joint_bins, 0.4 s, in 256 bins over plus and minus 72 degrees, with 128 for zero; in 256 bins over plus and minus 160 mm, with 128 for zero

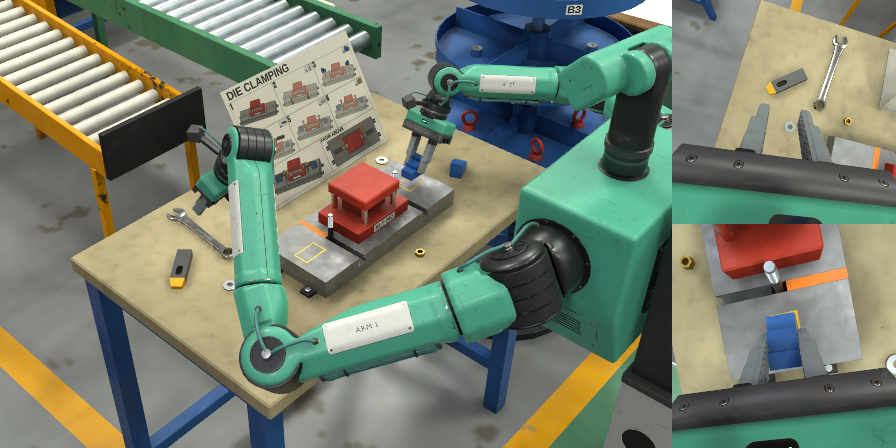R joints 71 48 -72 97 -83 76 -44, 613 -188 92, 0 46 -89, 100 -3 -1, 30. L joints 62 47 -36 102 -130 97 38, 696 359 244, 57 6 -82, 10 -99 0, 32. Torso joints 656. Base. Camera -400 1186 1245, 53 -58 -62, -74 -67 -1

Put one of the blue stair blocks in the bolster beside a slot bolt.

128 127 128 126 129 129 125 1 128 128 128 128 128 128 128 75 128 128 128 128
